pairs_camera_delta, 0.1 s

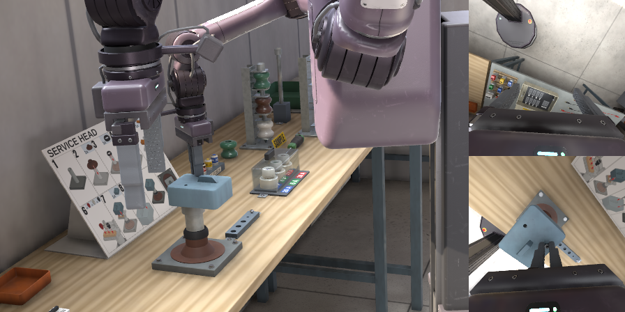R -85 31 1790, 8 95 30, -42 -24 88, 9. L -100 26 889, 8 95 30, -9 31 -95, 110. Base. Camera 1590, -8 -95 -30

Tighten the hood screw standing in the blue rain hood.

R: position x=+0 y=+0 z=+0 rotation rx=+2.3 ry=+27.6 rz=+8.6 grip=-9 | L: position x=+0 y=+0 z=+0 | base forward=+0 left=+0 turn_left=+0.0
